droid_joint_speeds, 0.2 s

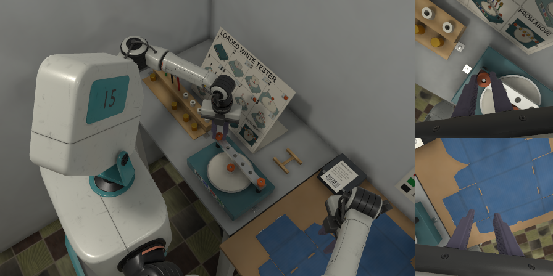R joints 123 53 -119 87 -71 89 -126, 497 -349 1040, 1 1 -100, -43 -90 -1, 40. L joints 95 35 -97 96 -86 85 -73, 482 155 935, 0 -1 -100, 74 -68 1, 25. Torso joints 369. Base. Camera 41 -422 1997, 31 46 -83, 85 -53 2

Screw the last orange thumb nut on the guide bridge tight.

[0.00, 0.00, 0.00, 0.00, 0.00, 0.00, 0.00, 0.69, -0.06, 0.00, 0.08, -0.01, -0.03, 0.05, -2.08, 1.00, 0.000, 0.000, 0.000, 0.00]
